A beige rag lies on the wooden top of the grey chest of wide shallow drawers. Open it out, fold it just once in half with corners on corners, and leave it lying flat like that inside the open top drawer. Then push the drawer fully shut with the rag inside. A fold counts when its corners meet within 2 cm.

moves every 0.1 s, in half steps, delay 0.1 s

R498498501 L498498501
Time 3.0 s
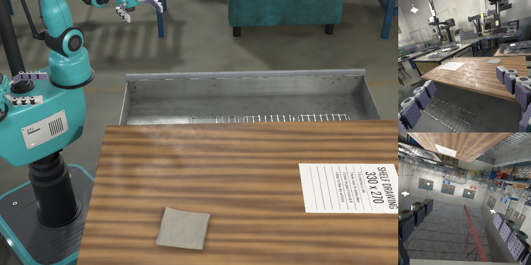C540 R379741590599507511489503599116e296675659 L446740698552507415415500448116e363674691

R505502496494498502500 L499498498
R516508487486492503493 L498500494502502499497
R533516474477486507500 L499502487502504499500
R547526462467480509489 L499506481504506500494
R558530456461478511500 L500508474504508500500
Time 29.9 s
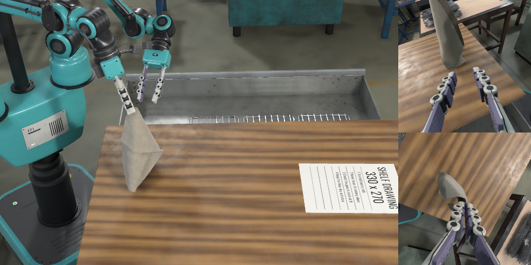C540 R443741562527595485526478406002e333681625 L449773618480554419403500524035e387675694

L433532387506462500500
L433534385506460500496
L435534384506460498500
L435534384506460498500
L437534385506460498500
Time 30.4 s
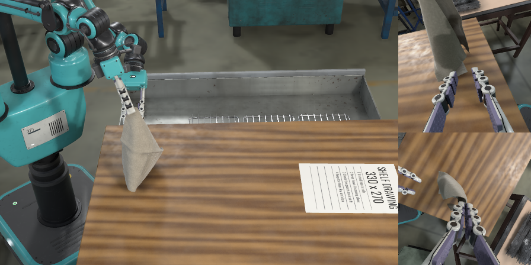C540 R443741562527595485526478406002e333681625 L438780596500559419400499499031e381674690

L445534388506464498500
L458534398502472499500
L475536411500484500497
L489534429500492500500
L498530447
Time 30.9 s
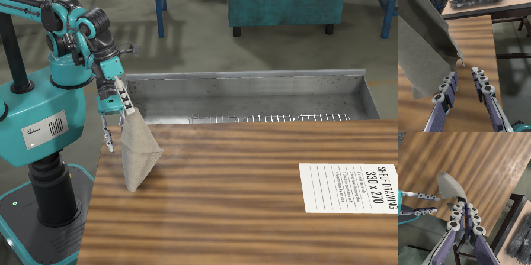C540 R443740562527595485526478406002e333681625 L428788575519561423403500477030e382677678

L500520468
hold
hold
hold
hold
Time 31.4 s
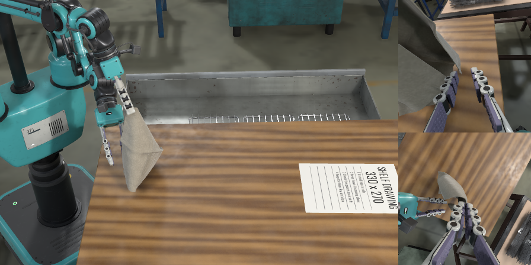C540 R443741562527595485526478406002e333681625 L428793567519561424403500476028e386680670

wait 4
L499496503
hold
hold
L503506492
L505516481
L509526468
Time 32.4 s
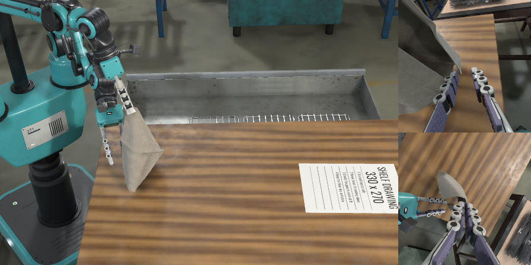C540 R443740562527595485526478406002e333681625 L428793567519562424403500476028e386680670

L510530461500500500497
L510530461
L510528466
L506518476
hold
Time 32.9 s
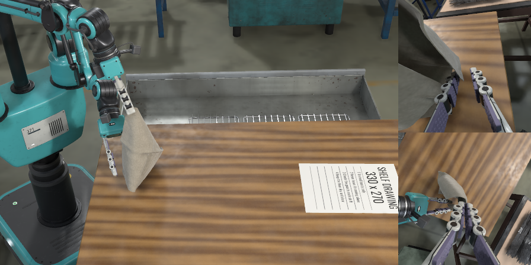C540 R443741562527595485526478406002e333681625 L431799561519561423403500476025e390684661

hold
L498498501500500500475
hold
hold
hold
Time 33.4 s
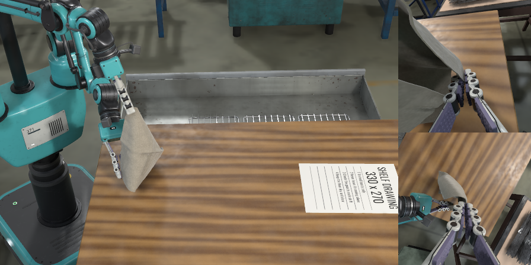C540 R443740562527595485526478406002e333681625 L431800559519561424403500476002e391686659

hold
hold
hold
hold
hold
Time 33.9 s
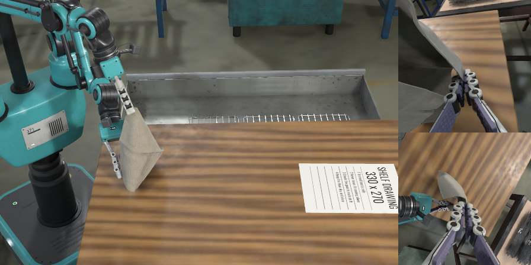C540 R443741562527595485526478406002e333681625 L431800559519561424403500476002e391686659

hold
hold
hold
hold
R494496500504510500500 L500492504500502500500
R489496500509520501500 L501488508502502499500
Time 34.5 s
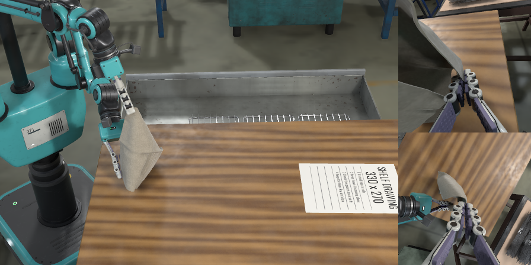C540 R443741562527595485526478406002e333681625 L431800559519561424403500476002e391686659

R482496498516530502500 L501482514506504498500
R478494500520538503500 L501476519507506495500
R474494500523542504500 L503470525509508494500
R474494500526544505500 L505464528510510494500
R474496500526544505500 L506458536512512493500
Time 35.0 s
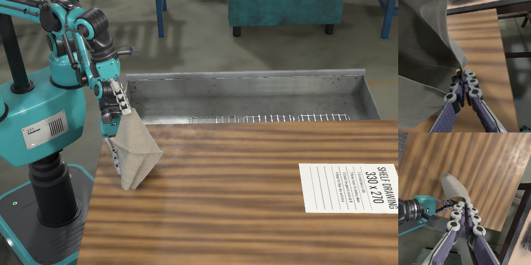C540 R440740562523597490508488401002e333682624 L432797561518564425402503479002e389683664

R476496499526544505500 L507452540516514491500
R476496499525546503500 L507448545516514491500
R474494500525546503500 L507448545518516491500
R474494500525546503500 L510448546518516491500
R474494500526544505500 L509446544518516491500
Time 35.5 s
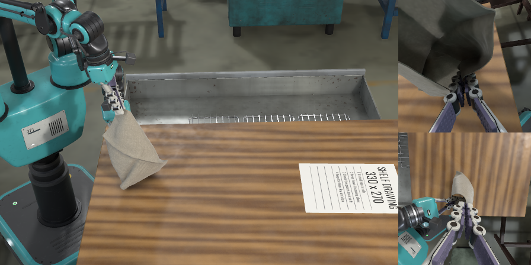C540 R436740561519598500477505403002e334683621 L433789569515570431401509488002e384677676

R476494499526544505500 L509446544518516491500
R476494499526544505500 L509446544518516491500
R477494501525546503500 L508446546518516491500
R477494501525546503500 L508446546518514491500
R477494501525546503500 L508446546517514489500
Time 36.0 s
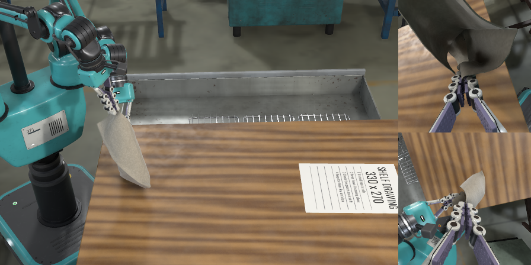C540 R431739561518598512449520416002e334684618 L435779578512578439401516501002e378674688

R476494499526544505500 L508446546518514491500
R476496499526544505500 L509446544518516491500
R476496499526544505500 L509446544518516491500
R476494499525546503500 L510448546518516491500
R476494499525546503500 L510448546518516491500
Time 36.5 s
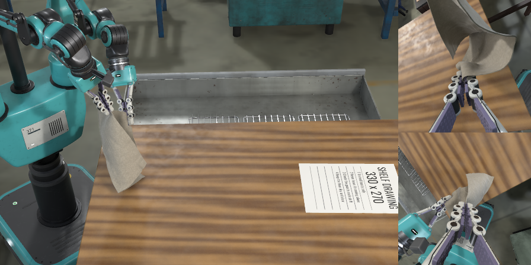C540 R427739561521595522426530440002e332684616 L437769586511584447403521513002e372673696

R474494500525544503500 L508446546518516491500
R476494499525544503500 L510446546518516491500
R477494501526544505500 L510446546518516491500
R476494499526546505500 L510446546518516491500
R477494501526546505500 L510446546518514491500
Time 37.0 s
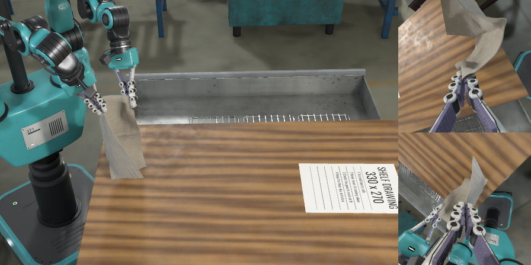C540 R423739560527591531411536471002e329682616 L440759595511589457407524526002e367673702

R476494499525546503500 L508446546518514491500
R478494498525544503500 L508448546518514491500
R476494499525544503500 L509448544518516491500
R478494498525544503500 L508452542516514491500
R478494498526544505500 L506456536514514492500
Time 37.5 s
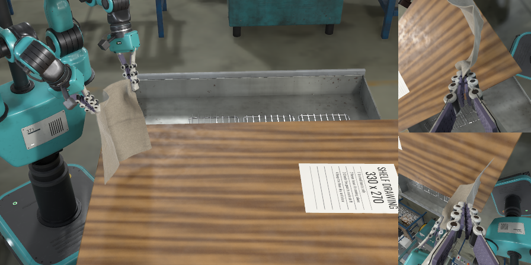C540 R418738560535586537407536506002e324681616 L442749604513593466412526539002e364673706

R478494498526544505500 L506462532512510493500
R477494501525544503500 L504468526510508494500
R478494500523540504500 L504476520509506496500
R482496498519534503500 L503484514506506498500
R496504495512524502500 L507496506503504497500
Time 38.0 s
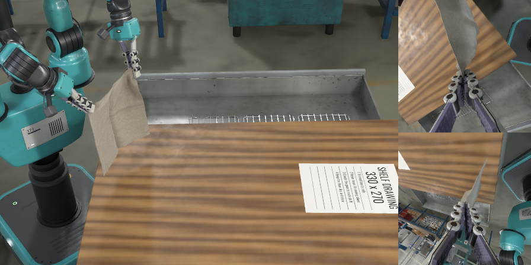C540 R414738559544581539413529539002e320679619 L443742610515595473416526547002e362674707

R511518489502514499500 L514514497
R531538481495506498500 L527536487
R550556474490504496500 L541556477499500496500
R563572464487502494500 L555572470498500494500
R573580460486504493500 L565582463
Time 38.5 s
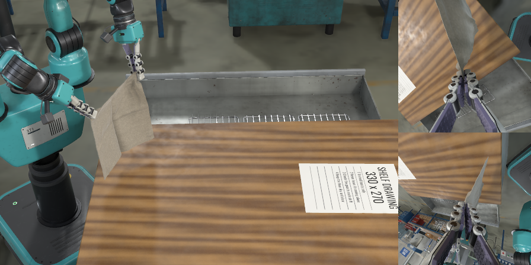C540 R417742557549579536417528549002e321679617 L447746609516595474417527549002e365673704

R576584457484504491500 L569584462496500495500
R577584456484504491500 L572582459495500493500
R579584456483504490500 L576580457495500493500
R579584456483506490500 L577578456497500493500
R581584455483506490500 L579576456497500493500
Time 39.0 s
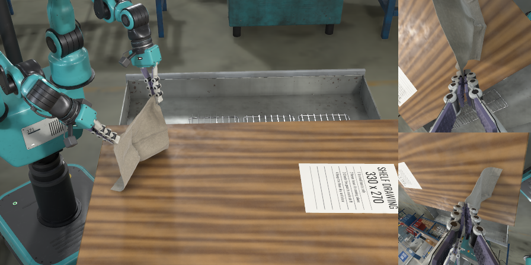C540 R432759548553580528420537547002e330685609 L460762601519594472418531548002e377674692

R580584453483506490500 L580576453497500493500
R581584455484506491500 L580576453495500493500
R579582456484504491500 L580576453495500493500
R578582454486506491500 L581576455495500493500
R578582454485504489500 L579574456497500493500
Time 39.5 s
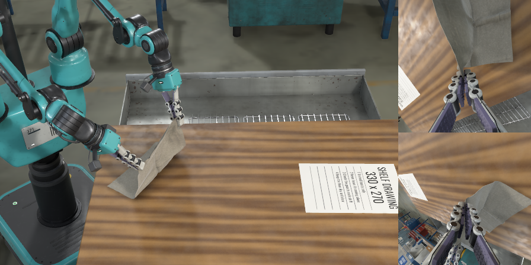C540 R449777539559579517424547545002e340695601 L477778591523593470419536547002e392679678

R580582453485506489500 L580572453497500493500
R580580453483504490500 L580570453497500493500
R577570456486504491500 L577562455
R574558458489504494500 L572552459
R569548462 L566542461
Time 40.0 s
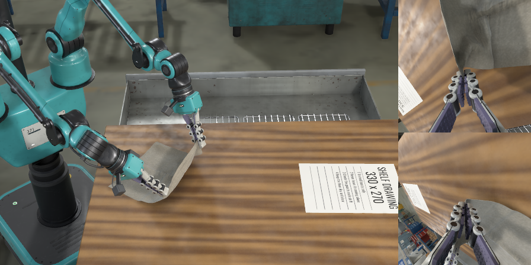C540 R465793530565576508429556542002e352709594 L493793582527591468421540547002e406689666

R564538462 L561534465
R554530468 L550526469
R542520475 L540518476
R525510486 L523508487
hold
